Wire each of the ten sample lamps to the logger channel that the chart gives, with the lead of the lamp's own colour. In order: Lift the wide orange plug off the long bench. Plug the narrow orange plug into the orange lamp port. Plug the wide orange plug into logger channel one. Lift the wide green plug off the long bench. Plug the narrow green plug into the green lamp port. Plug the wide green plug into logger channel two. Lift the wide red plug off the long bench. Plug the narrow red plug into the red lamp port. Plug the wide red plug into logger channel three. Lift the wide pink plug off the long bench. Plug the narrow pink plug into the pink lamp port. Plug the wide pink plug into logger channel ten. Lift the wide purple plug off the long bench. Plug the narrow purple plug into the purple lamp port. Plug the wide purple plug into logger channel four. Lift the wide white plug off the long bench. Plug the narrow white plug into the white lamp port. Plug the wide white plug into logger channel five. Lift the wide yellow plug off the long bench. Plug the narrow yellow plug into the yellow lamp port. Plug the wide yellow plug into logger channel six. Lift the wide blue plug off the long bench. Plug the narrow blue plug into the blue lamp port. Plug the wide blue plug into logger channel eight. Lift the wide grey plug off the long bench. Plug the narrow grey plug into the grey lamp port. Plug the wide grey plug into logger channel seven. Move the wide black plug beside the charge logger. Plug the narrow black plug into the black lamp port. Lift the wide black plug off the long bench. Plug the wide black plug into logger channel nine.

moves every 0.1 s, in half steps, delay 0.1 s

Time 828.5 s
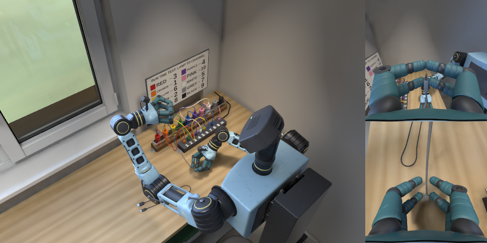C544 R514814484442573464447500585012t519485631i519514631m481515631r481485631e615796481 L490699473589500546546500411000t519506608i519493608m481490610r481511609e472763420

hold
R503496501494500512500
hold
Rt500506500i500495500m500494500r500505500
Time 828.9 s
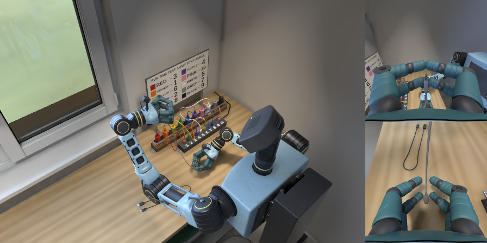C544 R515813485435564459446499584012t519485631i519514631m481515631r481485631e619797478 L490699473589500546546500411000t519506608i519493608m481490610r481511609e472763420

hold
Ri500495500r500505500
Rt500506500i500495500m500494500r500505500
Rt500505500i500495500m500494500r500505500
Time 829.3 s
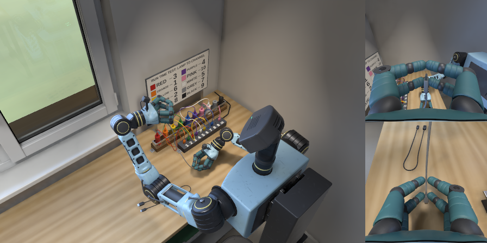C544 R515813485434563459446499584002t519491631i519510631m481509631r481490631e619797478 L490699473589500546546500411000t519506608i519493608m481490610r481511609e472763420

Ri500495500r500505500
Rt500504498i500494498m500495498r500505498
Rt500505498i500493497m500494497r500507497
Rr500506497 Li500501499
Ri500493497m500493497r500506497
hold
Ri500494497m500494497r500506498 Li500502499
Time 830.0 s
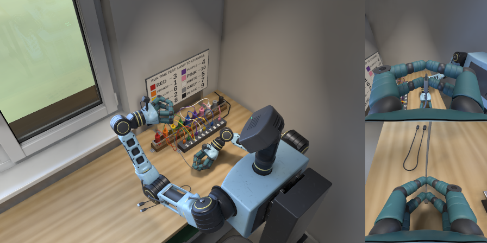C544 R515813485434563459446499584000t519495632i519507632m481506631r481493631e619797478 L490699473589500546546500411000t519506608i519493608m481490610r481511609e472763420

Rt500504498
Rt500502498i500496498m500496498r500504498
Rt500495499i500503499m500503499r500497499
Rt500488500i500510500m500511500r500490500
Rt500487500i500512500m500513500r500488500
hold
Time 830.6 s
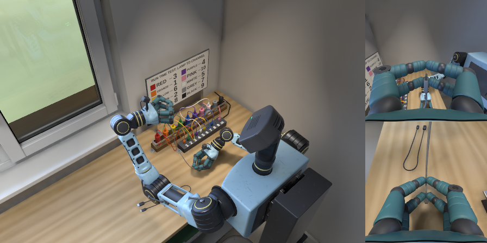C544 R515813485434563459446499584002t519490631i519509631m481508631r481491631e619797478 L490699473589500546546500411000t519506608i519493608m481490610r481511609e472763420

Rm500506500
hold
Rt500501500
Rt500501500
hold
